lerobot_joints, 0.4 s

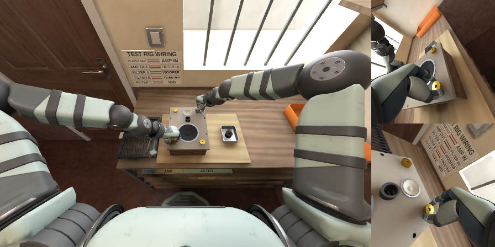R joints 126 13 34 98 21 4 -28, 574 -77 126, 0 0 -100, 92 38 0, 11, tips 12 24 104, 13 57 105, 5 37 55, -9 35 50. L joints 128 35 45 133 22 7 -65, 379 56 125, 0 1 -100, -43 90 1, 10, tips 14 -24 104, 13 -56 105, 6 -38 53, -8 -35 48. Torso joints 754. Base. Head 0 55. Camera 126 0 636, 57 0 -82, 0 -100 0
{"right_j1.pos": 126.0, "right_j2.pos": 13.3, "right_j3.pos": 33.9, "right_j4.pos": 98.0, "right_j5.pos": 21.1, "right_j6.pos": 3.7, "right_j7.pos": -28.1, "right_grip.pos": 13, "right_thumb_x.pos": 12.5, "right_thumb_y.pos": 23.6, "right_thumb_z.pos": 104.3, "right_index_x.pos": 13.1, "right_index_y.pos": 56.7, "right_index_z.pos": 105.2, "right_middle_x.pos": 5.3, "right_middle_y.pos": 36.9, "right_middle_z.pos": 54.6, "right_ring_x.pos": -8.6, "right_ring_y.pos": 34.6, "right_ring_z.pos": 49.6, "left_j1.pos": 127.8, "left_j2.pos": 35.1, "left_j3.pos": 44.7, "left_j4.pos": 133.2, "left_j5.pos": 21.7, "left_j6.pos": 7.3, "left_j7.pos": -65.4, "left_grip.pos": 12, "left_thumb_x.pos": 13.9, "left_thumb_y.pos": -24.1, "left_thumb_z.pos": 104.5, "left_index_x.pos": 12.6, "left_index_y.pos": -55.6, "left_index_z.pos": 104.9, "left_middle_x.pos": 5.6, "left_middle_y.pos": -37.6, "left_middle_z.pos": 53.0, "left_ring_x.pos": -8.1, "left_ring_y.pos": -35.2, "left_ring_z.pos": 47.7, "t1.pos": 754.0, "forward.pos": 0.0, "left.pos": 0.0, "turn_left.pos": 0.0, "pan.pos": 0.1, "tilt.pos": 55.0}

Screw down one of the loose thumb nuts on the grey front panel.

{"right_j1.pos": 122.9, "right_j2.pos": -3.0, "right_j3.pos": 41.1, "right_j4.pos": 89.2, "right_j5.pos": 55.3, "right_j6.pos": 0.7, "right_j7.pos": 22.5, "right_grip.pos": 0, "right_thumb_x.pos": 14.2, "right_thumb_y.pos": 33.4, "right_thumb_z.pos": 101.9, "right_index_x.pos": 13.9, "right_index_y.pos": 47.3, "right_index_z.pos": 102.7, "right_middle_x.pos": 5.3, "right_middle_y.pos": 37.4, "right_middle_z.pos": 54.0, "right_ring_x.pos": -8.6, "right_ring_y.pos": 35.8, "right_ring_z.pos": 47.9, "left_j1.pos": 125.1, "left_j2.pos": 28.8, "left_j3.pos": 42.1, "left_j4.pos": 115.4, "left_j5.pos": 15.4, "left_j6.pos": -31.4, "left_j7.pos": -107.0, "left_grip.pos": 0, "left_thumb_x.pos": 12.6, "left_thumb_y.pos": -38.5, "left_thumb_z.pos": 100.3, "left_index_x.pos": 14.6, "left_index_y.pos": -42.6, "left_index_z.pos": 101.0, "left_middle_x.pos": 5.7, "left_middle_y.pos": -37.1, "left_middle_z.pos": 53.1, "left_ring_x.pos": -8.1, "left_ring_y.pos": -34.8, "left_ring_z.pos": 48.0, "t1.pos": 753.9, "forward.pos": 0.1, "left.pos": 0.0, "turn_left.pos": 0.0, "pan.pos": 0.1, "tilt.pos": 55.0}
